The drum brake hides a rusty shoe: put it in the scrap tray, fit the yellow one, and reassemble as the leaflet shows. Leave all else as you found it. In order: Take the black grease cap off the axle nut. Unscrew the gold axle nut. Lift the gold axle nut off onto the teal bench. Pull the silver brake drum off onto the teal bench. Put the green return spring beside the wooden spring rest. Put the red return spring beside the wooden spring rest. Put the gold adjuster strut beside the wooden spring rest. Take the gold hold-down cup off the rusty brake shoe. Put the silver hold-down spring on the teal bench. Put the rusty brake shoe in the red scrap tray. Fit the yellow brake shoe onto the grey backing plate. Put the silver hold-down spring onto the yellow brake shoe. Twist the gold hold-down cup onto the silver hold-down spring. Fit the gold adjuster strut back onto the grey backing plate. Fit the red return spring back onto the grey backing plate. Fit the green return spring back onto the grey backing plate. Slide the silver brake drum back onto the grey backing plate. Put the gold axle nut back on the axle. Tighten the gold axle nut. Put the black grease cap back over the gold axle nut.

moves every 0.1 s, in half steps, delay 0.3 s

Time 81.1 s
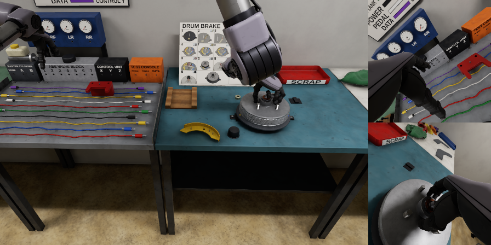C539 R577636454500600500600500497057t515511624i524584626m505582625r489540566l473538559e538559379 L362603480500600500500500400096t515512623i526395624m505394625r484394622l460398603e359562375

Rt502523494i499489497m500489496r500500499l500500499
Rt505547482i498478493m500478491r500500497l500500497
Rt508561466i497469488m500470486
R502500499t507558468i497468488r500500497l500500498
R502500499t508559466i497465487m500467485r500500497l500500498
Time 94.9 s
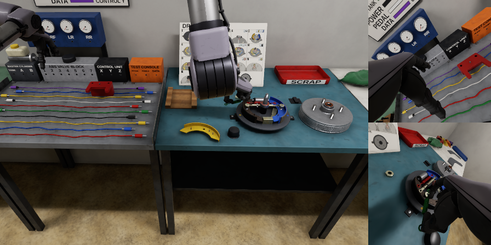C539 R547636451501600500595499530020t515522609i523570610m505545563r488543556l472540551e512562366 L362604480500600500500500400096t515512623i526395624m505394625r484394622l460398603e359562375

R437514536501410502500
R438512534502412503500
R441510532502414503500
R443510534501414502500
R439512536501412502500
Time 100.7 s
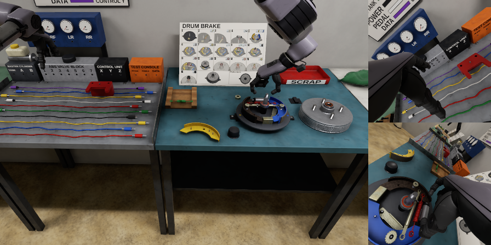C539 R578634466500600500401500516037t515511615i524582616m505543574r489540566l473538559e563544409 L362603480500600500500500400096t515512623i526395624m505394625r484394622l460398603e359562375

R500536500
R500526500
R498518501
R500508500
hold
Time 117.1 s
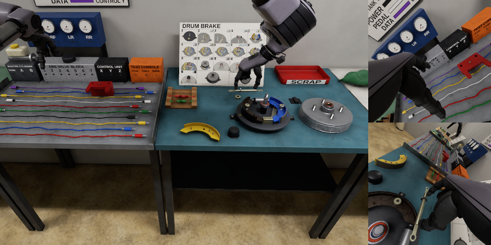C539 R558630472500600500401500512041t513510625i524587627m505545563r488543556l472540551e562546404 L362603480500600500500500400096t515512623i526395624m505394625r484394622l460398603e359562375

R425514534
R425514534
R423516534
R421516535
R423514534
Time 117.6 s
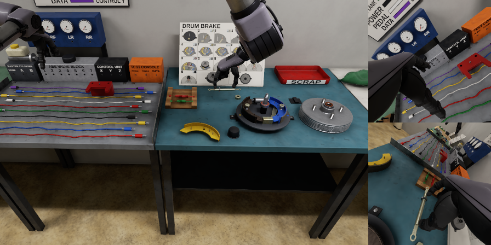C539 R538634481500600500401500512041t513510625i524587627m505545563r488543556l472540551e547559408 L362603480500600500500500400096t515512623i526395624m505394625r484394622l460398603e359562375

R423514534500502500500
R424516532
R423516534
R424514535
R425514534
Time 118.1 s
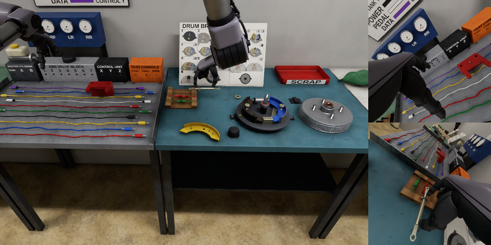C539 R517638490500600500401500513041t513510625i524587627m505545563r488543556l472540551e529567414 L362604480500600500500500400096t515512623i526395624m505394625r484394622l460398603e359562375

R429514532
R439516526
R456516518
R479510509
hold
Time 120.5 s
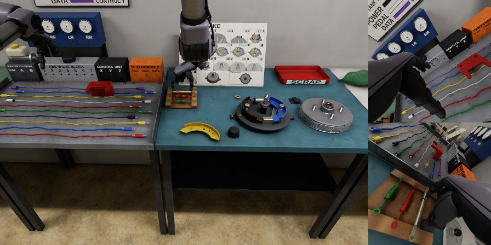C539 R494649502499600500401499515044t515507625i524588626m505545569r489540562l473538556e506570429 L362604480500600500500500400096t515512623i526395624m505394625r484394622l460398603e359562375

R502472499
R502476499
R500486500
hold
hold
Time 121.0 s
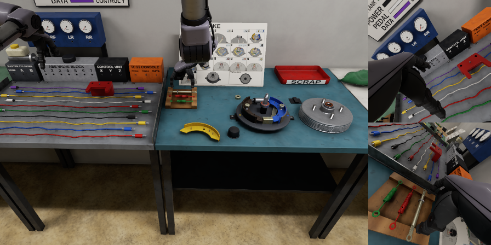C539 R494645502499600501401499515054t515499624i525593626m505543574r489540566l473537559e506570427 L362603480500600500500500400096t515512623i526395624m505394625r484394622l460398603e359562375

hold
Rt500499500i500501500
Rt500495500i501505500
Rt500491500i501509500
Rt500490499i501509499
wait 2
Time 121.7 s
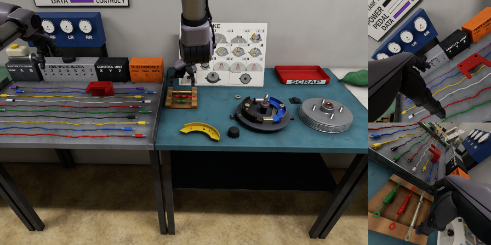C539 R494643501499600500401499515059t515496625i525597626m505543574r489540566l473537559e506570426 L362603480500600500500500400096t515512623i526395624m505394625r484394622l460398603e359562375

Ri500503499
hold
hold
hold
R500472500t500508501i500498500
R505448496500506500500t500511501i499495500
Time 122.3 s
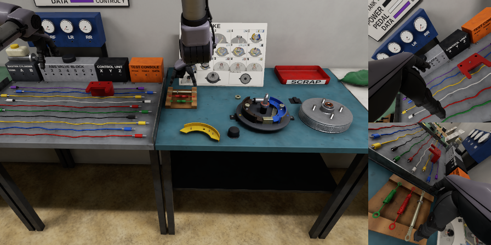C539 R494643502499600500401499515070t515488623i526602626m505543574r489540566l473537559e506570426 L362603480500600500500500400096t515512623i526395624m505394625r484394622l460398603e359562375

R525458483500536500500t500513501i499492500
R543484467500568500500t500511497i499494499
R552496456498584501500t500511492
R553498457498588501500t500510488i499495497
R554498462500588500500t500510487i499493492
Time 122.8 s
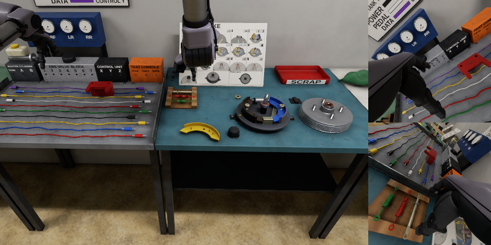C539 R496636501499600501403499525055t515499624i525595627m505543574r489540566l473537559e509571420 L361603480500600500500500400096t515512623i526395624m505394625r484394622l460398603e359562375

R554500459502588499500t500510492i499491489
R554500459502588499500t500510496i499491487
R554500459500588500500t500507499i499491491
R554500459500590500500t500505500i499491496
R556500458502590499500t500502500
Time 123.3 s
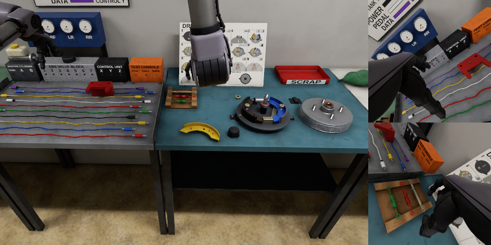C539 R510635490500600500450500587031t515517609i524583618m505543574r489540566l473537559e514571392 L362603480500600500500500400096t515512623i526395624m505394625r484394622l460398603e359562375

R554500459500590497500t500503499i500499499m500500499r500500499
R553500460499588498500t500497500i500499500m500500501r500501500
R553500460499588498500t500499500i500496500m500500501r500500501
R554500459499588498500i500497499m500500499r500500501
R557500459499590498500t501506498i500493497m500500497r500500497l500500498
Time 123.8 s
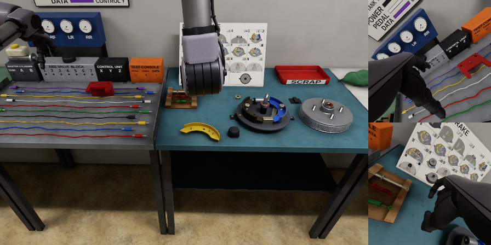C539 R525634479499600501529500596018t515525608i523571610m505543574r489540566l473537559e507568377 L362604480500600500500500400096t515512623i526395624m505394625r484394622l460398603e359562375

R557500459499590498500t500502500i500499500m500500499r500500499l500500501
R555500461499590498500t500502500i500498500l500500501
R557500459499592498500t500505499i499495499m500500498r500500499l500501498
R555500461497588500500t500498500i500500501m500500501r500500501l500501500
R556500458497590500500t500498501i500503502l500500501
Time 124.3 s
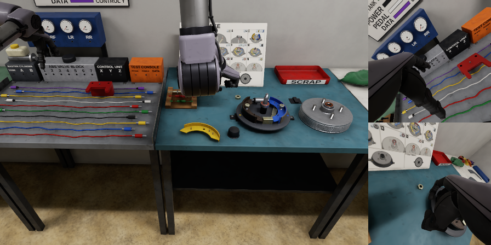C539 R539634469499600501589500545013t516527607i523566608m505543573r489540564l473537558e506568378 L362603480500600500500500400096t515512623i526395624m505394625r484394622l460398603e359562375

R554500459497590500500
R551500464496582501500i500502500
R541504471496564501500
R527506479497542500500
R512506489497522500500
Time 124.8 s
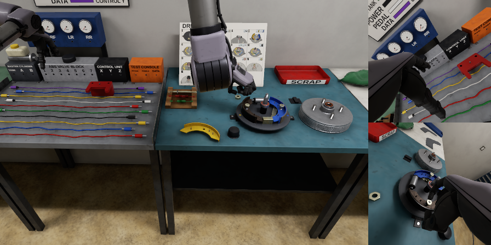C539 R554634458500600502594501466014t516526608i523567610m505543574r489540566l473538560e515569387 L362603480500600500500500400096t515512623i526395624m505394625r484394622l460398603e359562375

hold
hold
hold
R497518500
R496536498
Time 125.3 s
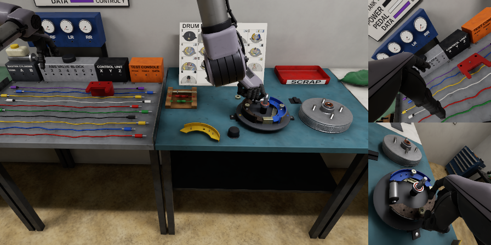C539 R560635454500600501576500435014t516526609i523567609m505543574r489540566l473538560e523568392 L362604480500600500500500400096t515512623i526395624m505394625r484394622l460398603e359562375

R496540498
R499532498
R500522500
R500516500
hold
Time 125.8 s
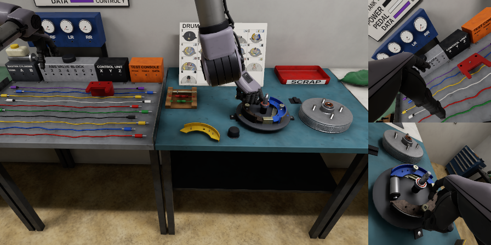C539 R560640453500600500576500435014t516526609i523567609m505543574r489540566l473538560e521569394 L362603480500600500500500400096t515512623i526395624m505394625r484394622l460398603e359562375

hold
Rt500499500
hold
Rt500502500i500498500
Rt500505500i500495500
hold
Ri500495500
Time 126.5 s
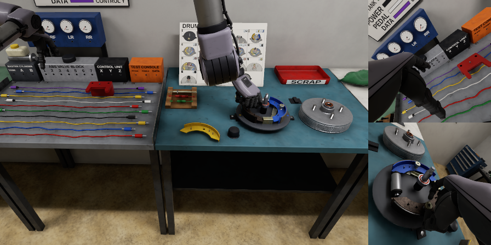C539 R560644453500600500576500436015t516526608i523567609m505543574r489540566l473538560e520570395 L362604480500600500500500400096t515512623i526395624m505394625r484394622l460398603e359562375

Ri500495500
Rt500497500i500495500
Ri500495500
Rt500502499i500497498l500500499
Rt501507498i500495496m500500497r500500497l500500497
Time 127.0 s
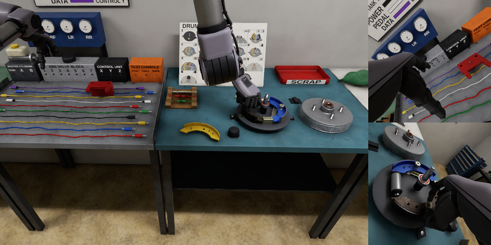C539 R560644453500600500576500436006t516530608i522560610m505543574r489540566l473538560e520570395 L362603480500600500500500400096t515512623i526395624m505394625r484394622l460398603e359562375

Rt501510497i499493495
Rt501505499i500495497m500500497r500500497l500500497
Rt500502500i500497499m500500497r500500497l500500498
Ri500497498m500500497l500500498
Rm500500497r500500497l500500498
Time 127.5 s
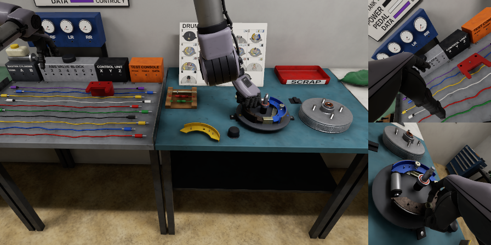C539 R560644453500600500576500436005t516531607i522559609m505543571r489540563l473538557e520570395 L362604480500600500500500400096t515512623i526395624m505394625r484394622l460398603e359562375

Rt501504499i500494498m500500497r500501497l500500498
hold
Rm500500497r500501498l500501498
Rt501505498r500501498
Rt501506498i500493496m500501498
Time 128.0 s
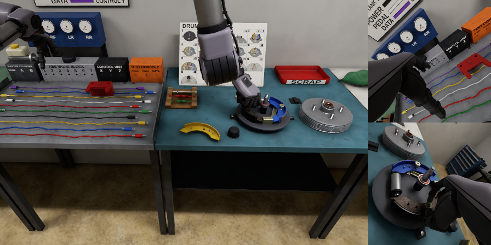C539 R560644453500600500576500436005t515531608i522559609m505544567r488541559l473538554e520570395 L362604480500600500500500400096t515512623i526395624m505394625r484394622l460398603e359562375

Rt501507498i499492496m500501498r500501499l500501499
Rt501508497i499491495r500501499
Rt501509497i499490495l500501499
Rt501510496i499490494l500501499
R500502500498490501500
R500502500498476501500
R500502500500462500500
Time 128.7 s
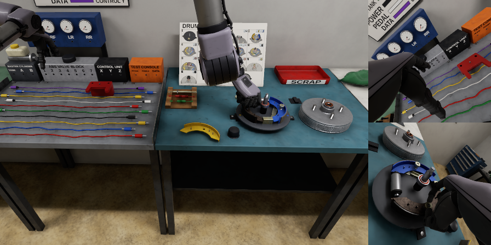C539 R560644453500600500576500436005t515531608i522558610m505545563r488543556l472540551e520570395 L362604480500600500500500400096t515512623i526395624m505394625r484394622l460398603e359562375

R501502502503450500500
R501502502501434502500
R501500502500420500500
R501502502502404499500
R501502502502392499500
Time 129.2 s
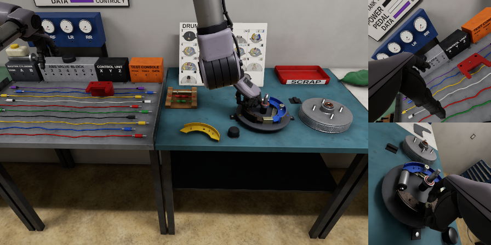C539 R560644453499600500593501462005t516531608i522558609m505545563r488543556l472540551e519569389 L362604480500600500500500400096t515512623i526395624m505394625r484394622l460398603e359562375

R501502502500388500500
R500502503501386502500
R500502503501382502500
R498502501503386500500
R498502501503406500500
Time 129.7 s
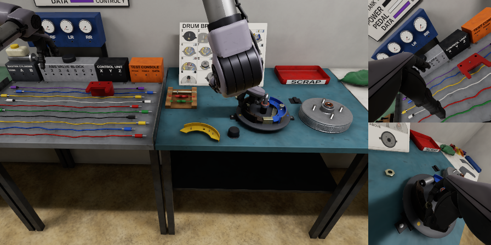C539 R561644454500600499586501551005t515531607i522558609m505545563r488543556l472540551e526561371 L362604480500600500500500400096t515512623i526395624m505394625r484394622l460398603e359562375

R498502501501426502500
R498502501500436500500
R500502500500438500500
R500504500500438500500
R499504498500438500500
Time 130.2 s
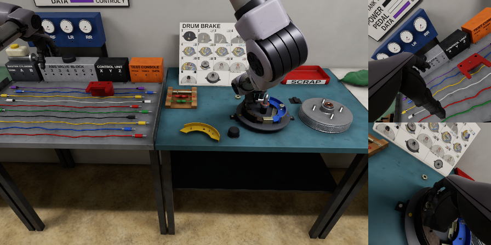C539 R561644455499600500516500599005t515531607i522558609m505545563r488543556l472540551e543549366 L362604480500600500500500400096t515512623i526395624m505394625r484394622l460398603e359562375

R499504498498440501500
R497504500497432500500
R497504500498424501500
R497504500498420501500
R496502498500406500500
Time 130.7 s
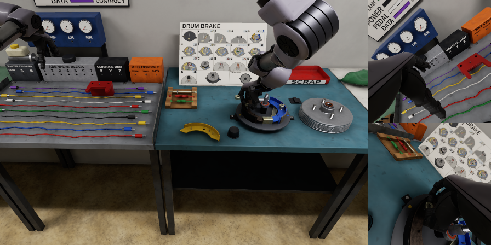C539 R561644455500600500460500592005t515531607i522558609m505545563r488543556l472540551e558541374 L362604480500600500500500400096t515512623i526395624m505394625r484394622l460398603e359562375

R496504498500394500500
R496504498498388501500
R495504496498386501500
R496504495497386500500
R496504495497390500500
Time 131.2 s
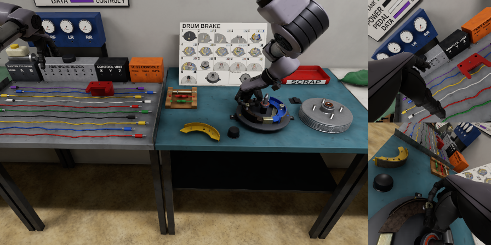C539 R560644455500600501405500531005t515531607i522558609m505545563r488543556l472540551e561544390 L362604480500600500500500400096t515512623i526395624m505394625r484394622l460398603e359562375

R498502497497428500500
R499502498496472498500
hold
hold
R499502498499496498500t502508497i499492496
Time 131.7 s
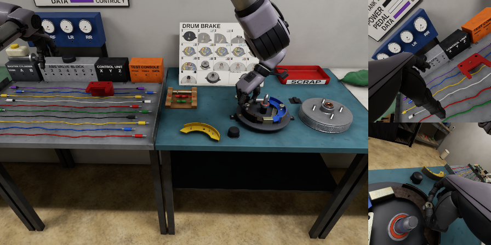C539 R559644455499600501414500450005t515531607i522558609m505545563r488543556l472540551e550556406 L362603480500600500500500400096t515512623i526395624m505394625r484394622l460398603e359562375

R499502498499492498500t501503499i500497499
R499502498500490500500t500499500i500501500
R499504498498488501500
R500504497497488500500t500499500i500501500
R500502500499490498500t500499500i500501500
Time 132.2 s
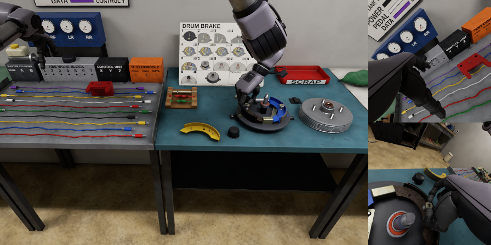C539 R559643455499600501416500445005t515531607i522558609m505545563r488543556l472540551e549557407 L362604480500600500500500400096t515512623i526395624m505394625r484394622l460398603e359562375

Rt500498500i500503500
Rt500498500
Ri500503500
Rt500501500
Rt501502501i500500501m500499512r500497510l501497509
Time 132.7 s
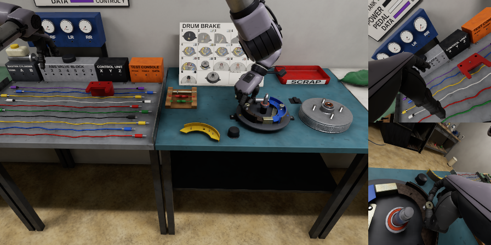C539 R559644455499600500421500439008t515529608i522560609m505545563r488543556l472540551e547559409 L362603480500600500500500400096t515512623i526395624m505394625r484394622l460398603e359562375

Rt501505501i500497501
Rt501505501i500496501m500500509
Rt501500500i499496501
R499502498t500500499i500499500
Rt501504498i500497498m500500499r500500499l500500499
Rt501509496i500494496m500500497r500500497l500500497
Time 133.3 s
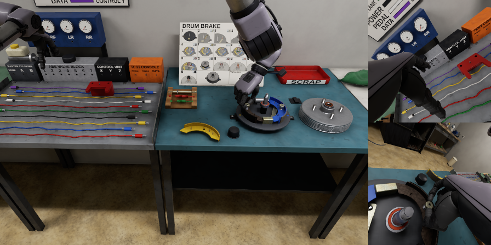C539 R559644455500600500421500439006t515531609i522560610m505544574r489540566l473537559e547559409 L362603480500600500500500400096t515512623i526395624m505394625r484394622l460398603e359562375

Rt501511496i499492496
Rm500500497r500500497l500500497
Ri499491496m500500497r500500497l500500498
Rm500500497l500500498
Rm500500497r500500497l500500498
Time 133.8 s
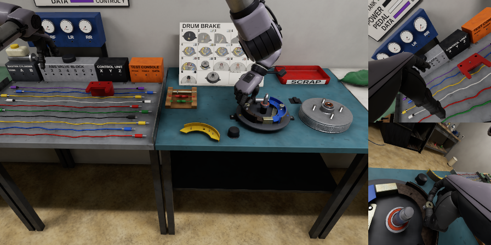C539 R559644455500600500421500439004t515531608i522558609m505544572r489540563l473537557e547559409 L362603480500600500500500400096t515512623i526395624m505394625r484394622l460398603e359562375

hold
Rt502510496m500500497r500501497l500501498
R500496500
R500490500m500500497l500501498
R499482498i499491495m500500497r500501499l500501499
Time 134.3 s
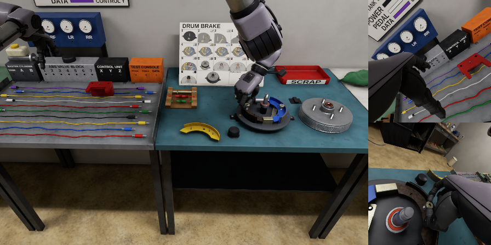C539 R559644455500600500421500439004t515532608i522558609m505544567r489540559l473537554e547559409 L362603480500600500500500400096t515512623i526395624m505394625r484394622l460398603e359562375

R500476500
R496462505500506500500
R490456513500518500500t503509497m500501499r500501499l500501499
R468486534500544500500
R448526557500570503500
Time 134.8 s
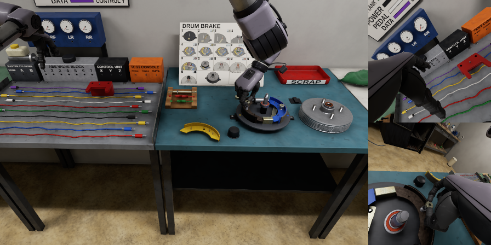C539 R559640455500600500421500439004t514532607i522558610m505544563r488542557l473539552e549557406 L362603480500600500500500400096t515512623i526395624m505394625r484394622l460398603e359562375

R436552568500582503500
R441558568500580500500
R449560559500572500500
R456562548502560499500
R475558529502536499500
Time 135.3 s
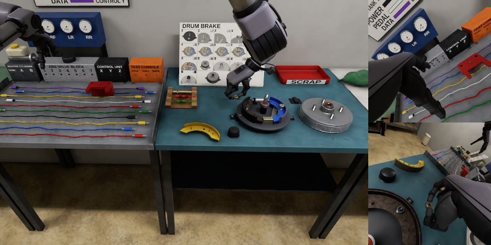C539 R548642467499600499401499487004t515532608i522558610m505545562r488543556l472540551e549557406 L362603480500600500500500400096t515512623i526395624m505394625r484394622l460398603e359562375

R490550513503516500500
R498536504
R499524498
hold
R500504500t502509497i499490493
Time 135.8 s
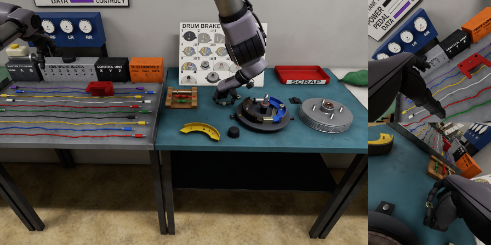C539 R540657476499600500403499524004t515532608i522558610m505545562r488543556l472540551e539563412 L362603480500600500500500400096t515512623i526395624m505394625r484394622l460398603e359562375

hold
hold
hold
hold
hold
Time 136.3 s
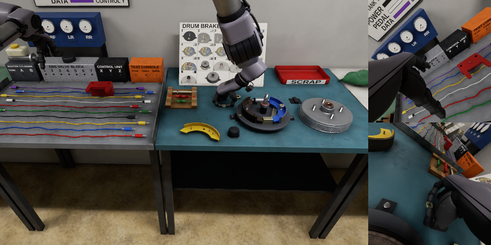C539 R540659476499600500403499524005t515532608i522558609m505545562r488543556l472540551e537564414 L362603480500600500500500400096t515512623i526395624m505394625r484394622l460398603e359562375

R503500500
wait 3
R500498500t501507498i499493495
Rt501502500i500497499
Rt500499500i500500501
Ri500501500
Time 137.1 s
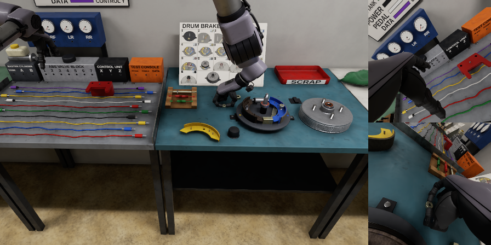C539 R540659476499600500403499524005t515532608i522558609m505545562r488543556l472540551e537564415 L362603480500600500500500400096t515512623i526395624m505394625r484394622l460398603e359562375

Rt500499499
R500496500i500501499
R500480500t500497500i500503500
R500464500t501493501i501508500m500499503r500499503l500499502
R500452500t501495500m500499506r500498506l500499504
